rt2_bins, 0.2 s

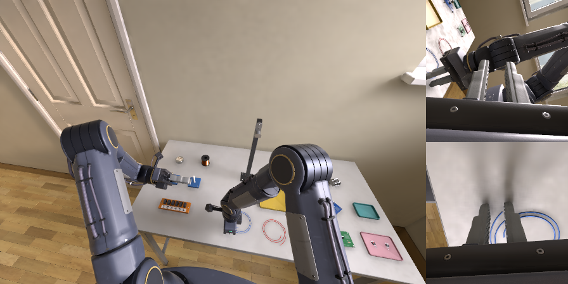R 366 27 812, 0 0 -100, 99 13 0, 17. L 408 212 1036, 6 -100 0, -43 -3 90, 20. Base. Camera 54 22 1588, 72 18 -67, 24 -97 0

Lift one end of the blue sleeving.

0 128 128 128 128 128 128 254 128 128 128 128 128 128 209 128 128 128
